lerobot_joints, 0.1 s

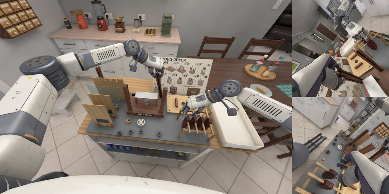R joints 59 60 -69 107 102 -64 -52, 458 -194 185, 0 0 -100, 0 100 0, 22, tips 15 28 124, 24 65 125, 6 65 125, -10 40 66, -22 39 60. L joints 86 27 -89 77 116 -46 -55, 631 -8 289, 21 -19 -96, 0 98 -20, 7, tips 15 -30 124, 16 -60 126, 7 -45 63, -10 -43 56, -22 -42 50. Torso joints 863. Base. Head 6 50. Camera 127 9 691, 64 7 -76, 11 -99 0
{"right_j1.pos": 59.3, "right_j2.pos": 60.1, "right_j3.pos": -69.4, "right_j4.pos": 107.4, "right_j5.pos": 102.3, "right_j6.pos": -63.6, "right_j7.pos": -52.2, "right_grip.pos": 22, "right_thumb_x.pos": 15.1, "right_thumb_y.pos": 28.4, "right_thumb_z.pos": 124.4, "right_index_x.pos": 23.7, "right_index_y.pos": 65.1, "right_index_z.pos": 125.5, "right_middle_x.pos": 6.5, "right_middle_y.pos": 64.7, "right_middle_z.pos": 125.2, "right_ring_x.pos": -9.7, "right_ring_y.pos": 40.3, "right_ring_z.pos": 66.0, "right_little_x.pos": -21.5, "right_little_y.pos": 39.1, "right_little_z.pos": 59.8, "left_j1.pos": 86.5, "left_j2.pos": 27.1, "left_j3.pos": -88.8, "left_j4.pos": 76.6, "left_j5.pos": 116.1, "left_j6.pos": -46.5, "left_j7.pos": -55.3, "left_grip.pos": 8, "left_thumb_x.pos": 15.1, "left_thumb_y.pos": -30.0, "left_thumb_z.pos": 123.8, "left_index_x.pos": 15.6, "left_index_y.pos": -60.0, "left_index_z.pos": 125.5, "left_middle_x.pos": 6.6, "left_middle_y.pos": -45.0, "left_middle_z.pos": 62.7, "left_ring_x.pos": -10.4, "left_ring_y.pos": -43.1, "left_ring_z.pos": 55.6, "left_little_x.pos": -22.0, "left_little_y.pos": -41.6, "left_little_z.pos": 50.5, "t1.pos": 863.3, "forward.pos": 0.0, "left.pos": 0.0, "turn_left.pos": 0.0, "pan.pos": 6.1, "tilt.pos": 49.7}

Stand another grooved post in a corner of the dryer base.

{"right_j1.pos": 59.1, "right_j2.pos": 60.0, "right_j3.pos": -69.5, "right_j4.pos": 107.2, "right_j5.pos": 102.3, "right_j6.pos": -63.4, "right_j7.pos": -52.4, "right_grip.pos": 22, "right_thumb_x.pos": 15.2, "right_thumb_y.pos": 29.3, "right_thumb_z.pos": 123.9, "right_index_x.pos": 23.7, "right_index_y.pos": 64.5, "right_index_z.pos": 125.5, "right_middle_x.pos": 6.5, "right_middle_y.pos": 64.8, "right_middle_z.pos": 125.2, "right_ring_x.pos": -9.7, "right_ring_y.pos": 40.3, "right_ring_z.pos": 66.1, "right_little_x.pos": -21.2, "right_little_y.pos": 39.1, "right_little_z.pos": 59.1, "left_j1.pos": 87.8, "left_j2.pos": 20.9, "left_j3.pos": -89.8, "left_j4.pos": 67.6, "left_j5.pos": 118.1, "left_j6.pos": -51.6, "left_j7.pos": -55.7, "left_grip.pos": 0, "left_thumb_x.pos": 17.8, "left_thumb_y.pos": -58.2, "left_thumb_z.pos": 112.7, "left_index_x.pos": 20.7, "left_index_y.pos": -31.3, "left_index_z.pos": 112.2, "left_middle_x.pos": 6.6, "left_middle_y.pos": -45.0, "left_middle_z.pos": 62.6, "left_ring_x.pos": -10.7, "left_ring_y.pos": -42.6, "left_ring_z.pos": 55.9, "left_little_x.pos": -21.6, "left_little_y.pos": -41.6, "left_little_z.pos": 50.6, "t1.pos": 865.1, "forward.pos": 0.0, "left.pos": 0.0, "turn_left.pos": 0.0, "pan.pos": 6.2, "tilt.pos": 49.6}
